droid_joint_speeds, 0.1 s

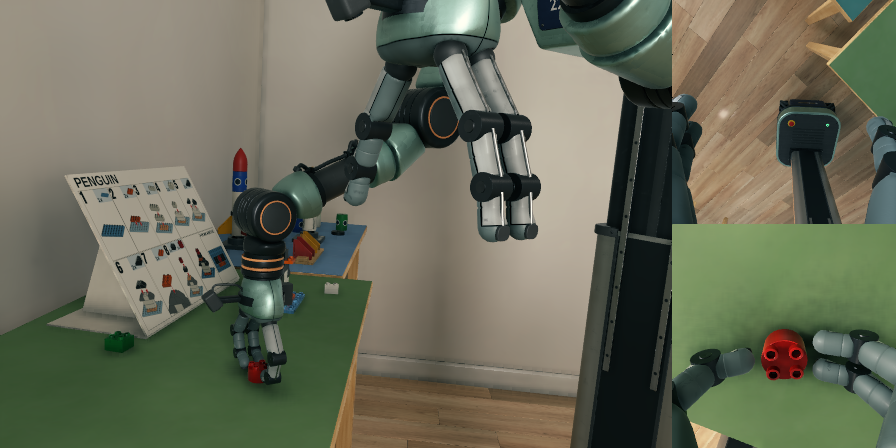R joints 24 -1 43 -1 -67 93, 510 -226 7, 0 0 -100, -4 -100 0, 40, tips 0 -29 129, 12 28 130, -12 28 131. L joints 39 -6 77 -6 -115 92, 594 190 314, 0 0 -100, 0 -100 0, 126, tips 0 75 145, 12 -74 147, -12 -74 147. Torso joints 863. Base. Camera 837 469 349, -53 -83 -15, -85 53 6

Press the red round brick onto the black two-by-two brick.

[0.01, 0.00, -0.01, 0.00, 0.00, 0.00, 0.69, 0.000, 0.025, 0.005, 0.000, -0.020, 0.005, 0.000, -0.017, 0.000, 0.00, 0.00, -0.01, 0.00, 0.00, 0.00, 0.00, 0.000, 0.000, 0.000, 0.000, 0.000, 0.000, 0.000, 0.000, 0.000, 0.000, 0.000, 0.000, 0.00]
